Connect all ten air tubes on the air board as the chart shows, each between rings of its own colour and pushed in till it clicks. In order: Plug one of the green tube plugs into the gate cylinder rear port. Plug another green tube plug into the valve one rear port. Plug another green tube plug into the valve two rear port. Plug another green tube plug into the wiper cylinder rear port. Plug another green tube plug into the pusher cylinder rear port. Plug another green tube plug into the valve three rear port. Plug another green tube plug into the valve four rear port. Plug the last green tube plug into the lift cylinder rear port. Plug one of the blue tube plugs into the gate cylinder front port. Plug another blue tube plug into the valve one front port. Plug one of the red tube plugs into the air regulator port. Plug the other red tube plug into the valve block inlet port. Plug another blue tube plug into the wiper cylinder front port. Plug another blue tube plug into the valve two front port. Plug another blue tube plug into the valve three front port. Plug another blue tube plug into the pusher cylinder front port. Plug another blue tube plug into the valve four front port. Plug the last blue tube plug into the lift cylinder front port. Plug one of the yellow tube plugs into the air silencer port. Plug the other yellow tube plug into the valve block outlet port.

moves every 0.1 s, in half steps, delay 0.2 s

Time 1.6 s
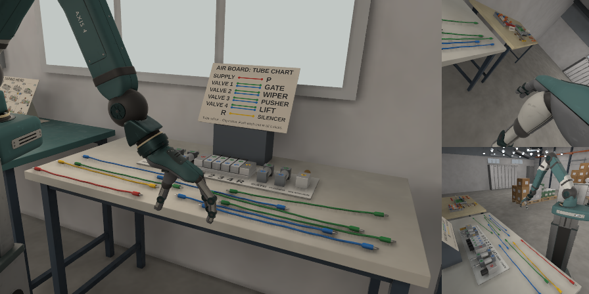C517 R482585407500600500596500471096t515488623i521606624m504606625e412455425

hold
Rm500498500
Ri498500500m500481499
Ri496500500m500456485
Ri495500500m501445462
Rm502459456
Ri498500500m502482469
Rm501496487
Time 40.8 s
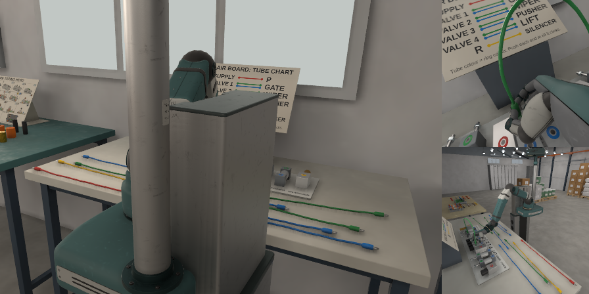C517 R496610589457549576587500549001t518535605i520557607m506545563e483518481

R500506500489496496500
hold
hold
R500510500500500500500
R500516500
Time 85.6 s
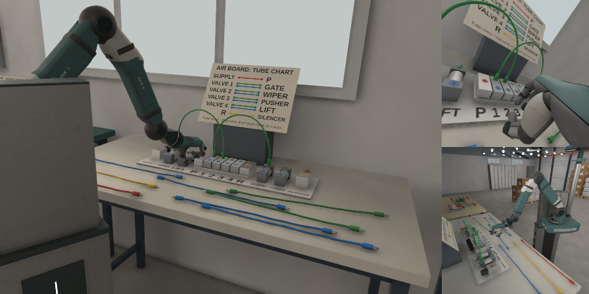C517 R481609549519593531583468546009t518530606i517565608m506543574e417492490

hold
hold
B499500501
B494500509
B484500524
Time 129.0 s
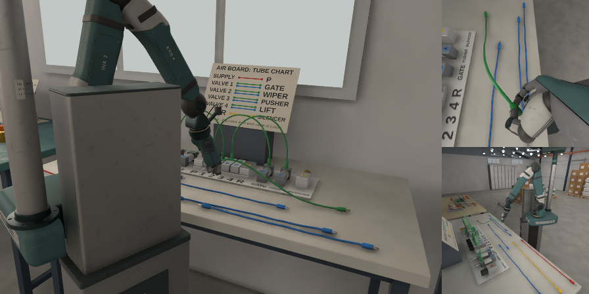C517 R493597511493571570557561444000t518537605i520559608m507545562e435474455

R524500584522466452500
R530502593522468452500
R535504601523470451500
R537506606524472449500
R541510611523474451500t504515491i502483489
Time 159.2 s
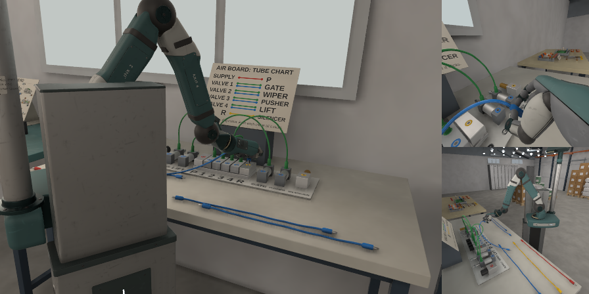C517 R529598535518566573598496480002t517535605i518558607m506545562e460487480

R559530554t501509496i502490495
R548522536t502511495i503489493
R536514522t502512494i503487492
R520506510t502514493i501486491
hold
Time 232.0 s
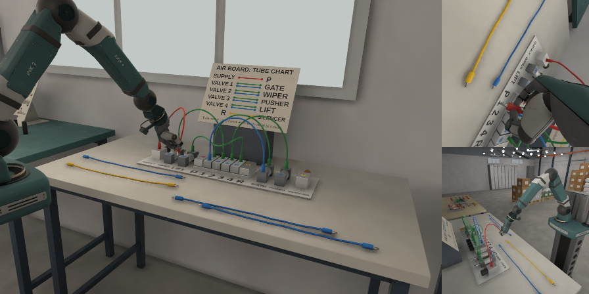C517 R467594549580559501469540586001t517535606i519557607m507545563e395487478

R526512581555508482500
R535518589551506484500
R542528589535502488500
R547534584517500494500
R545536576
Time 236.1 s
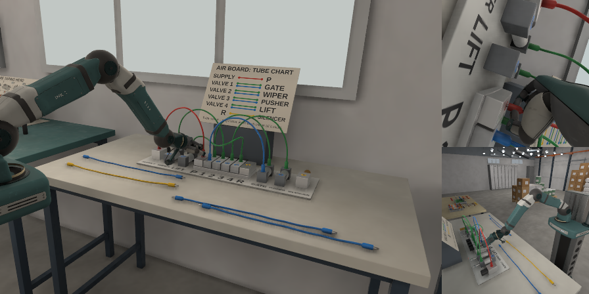C517 R487612587586547518483494598001t516535605i519557607m507546562e412520502

R501520498499500502500
R501514498
R501506498
R501500498497500501500
R501494498
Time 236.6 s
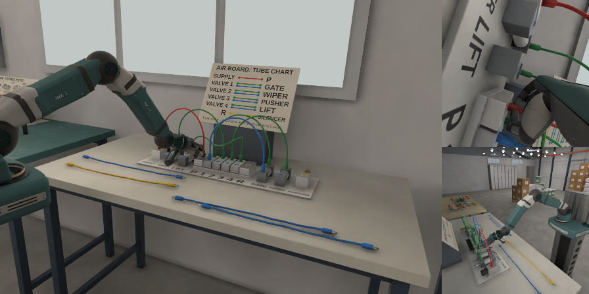C517 R487612587586548518483493598001t516535605i519557607m507546562e412521502

R501492498
Rt504515491i503486492
Rt503514492i502488493
Rt503516491i503486492
Rt502518489i503484490
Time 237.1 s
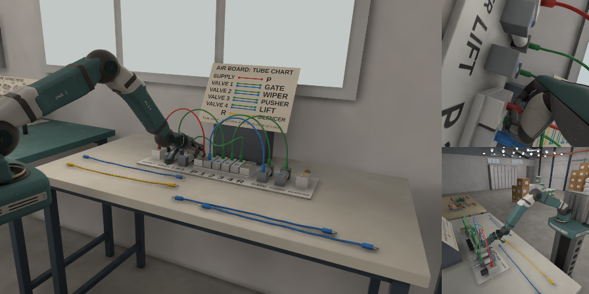C517 R488612586586548518483494598002t518534606i519557608m507546562e412520502

hold
R500494500
hold
hold
R498496499t501512494i501489494
R498498499t500503499i500497499
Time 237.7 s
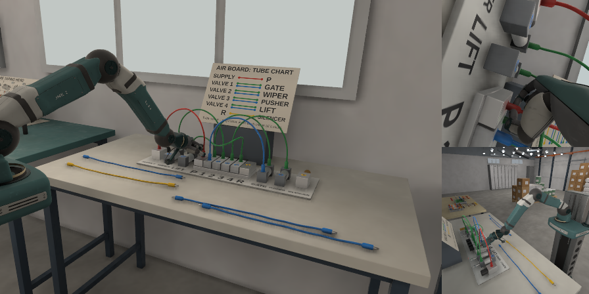C517 R488611587586548518483494598001t518535606i519557608m507546562e412520502

Rt500498500i500501500
R497498501t500496500i500503500
R488498497t500495499i500506499m500500501
R474498493499498502500t499495500i500507500m500499505
R463490487500496500500t499499500i499504500m500499506
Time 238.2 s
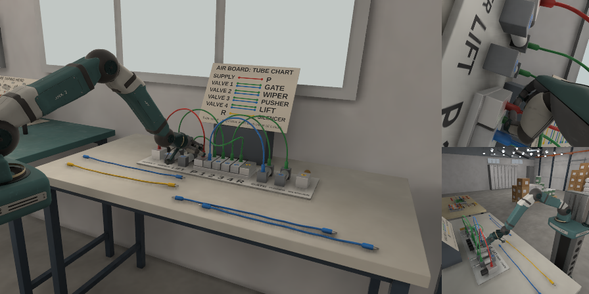C517 R487611587586548518483494598006t518531606i518559608m507546562e411519502

R459480480m500500506
R457476463m500500506
R458472449499500502500t500501500m500499505
R465472430500504507500m500499504
R475476413500512516500
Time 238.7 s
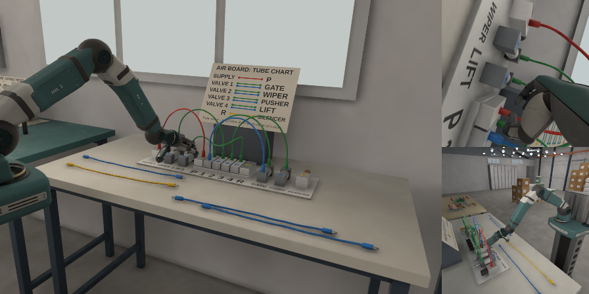C517 R475605579585548520481494598010t517529606i518564608m507544572e406508498

R506490401502524532500
R533506394504536547500
R542514392506544552500
R537512392507548554500
R530506392509550552500
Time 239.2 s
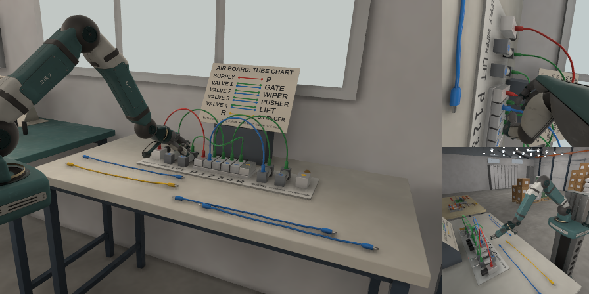C517 R475604555572569506504488599009t518530606i518564608m507544574e405496485

R524504391508550549500
R518502392507552546500
R512500395508554545500
R506496396509554543500
R502494396508556542500
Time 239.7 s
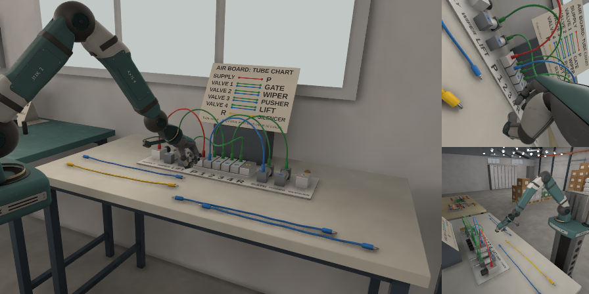C517 R479607527532594488552493585009t518530606i518564608m507544574e406489472

R500494400509558540500
R499496404508558537500
R500496407506558536500
R499494408506560536500
R500494411505562534500
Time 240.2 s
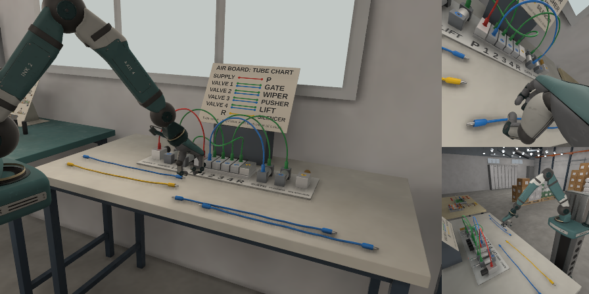C517 R477606501489599492587513547009t518530606i518564608m507544574e405485461

R501494412504562533500
R502494415504562533500
R504496416503562530500
R506496417501562529500
R505496419501562529500
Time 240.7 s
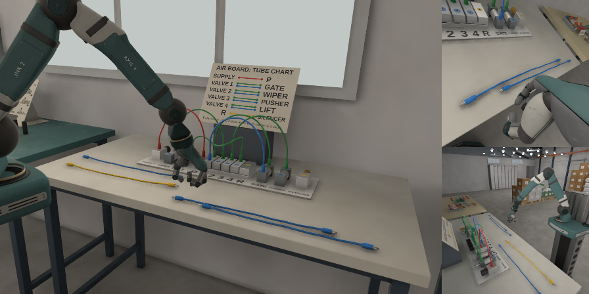C517 R475604480460591512591541494009t518530606i518564608m507544574e407485453

R506496420500564528500
R506498420499564529500
R509498419497564528500
R509500419495564527500
R506502420495562527500
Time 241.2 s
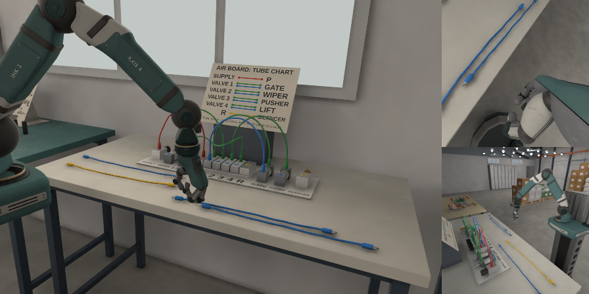C517 R476602460453579539559561448009t518530606i518564608m507544574e413488445

R506504420495562527500
R509506419492564528500
R507508418492564528500
R504510416490562529500
R502510415490560529500
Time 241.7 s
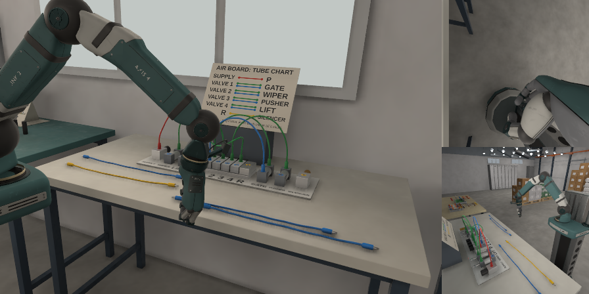C517 R478603437465571561503566425009t518530606i518564608m507544574e421495434

R498512415489560531500
R492514413489560531500
R485512412488558532500
R480510413487556534500
R475512413486556536500
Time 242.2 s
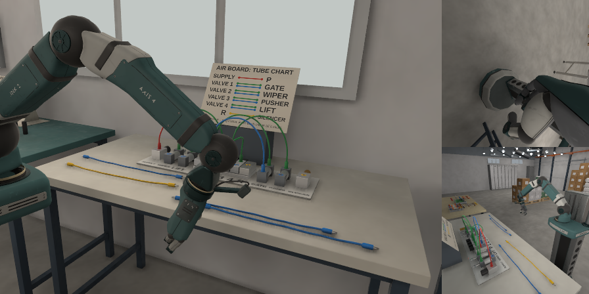C517 R478606413483571569443550435009t518530606i518564608m507544574e429506419

R469512411487556537500
R462508412486554538500
R456506418486552538500
R460506431488544535500
R468506448491532527500
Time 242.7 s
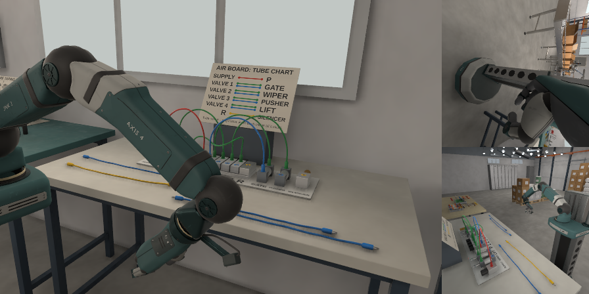C517 R469608388495575565405517472009t518530606i518564608m507544574e430521402

R483504474495518516500
R494500494
hold
hold
hold
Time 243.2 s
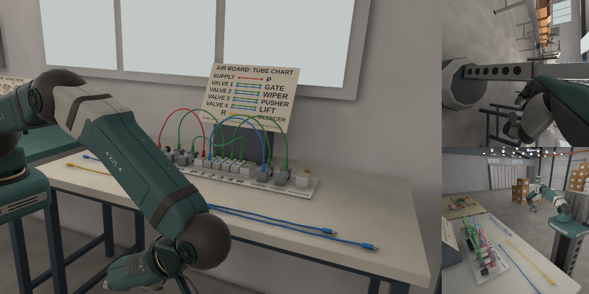C517 R463609378495578562400500492009t518530606i518564608m507544574e429526397

hold
B501500502
B503500509
B506500520
B509500531
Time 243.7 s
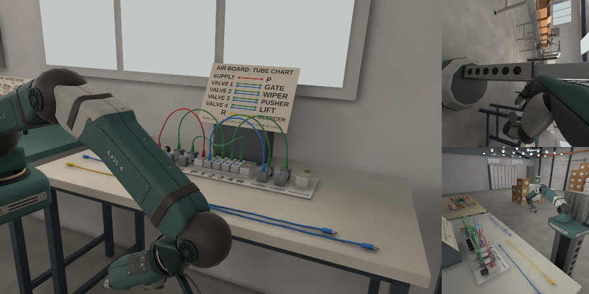C517 R465609381494578562400500490009t518530606i518564608m507544574e430526398

R502500504 B513500541
B516501550
B518501558
R501500503 B519501564
B521501569
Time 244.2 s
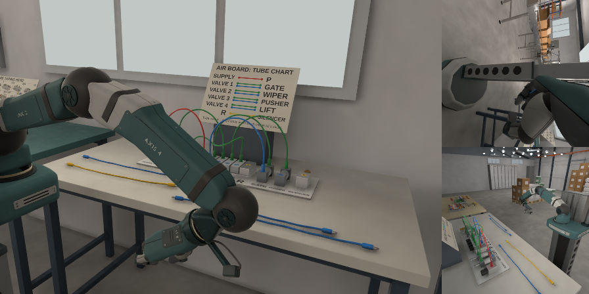C517 R475609405484578560403500474009t518530606i518564608m507544574e438526417

B523502574
B525502578
B525502579
B525502578
B524502578
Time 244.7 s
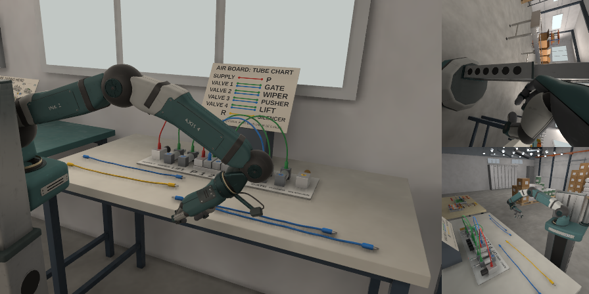C517 R482609451467578553414500448009t518530606i518564608m507544574e443526452

B524502575
B522502571
B521502566
B519501559
B516501551
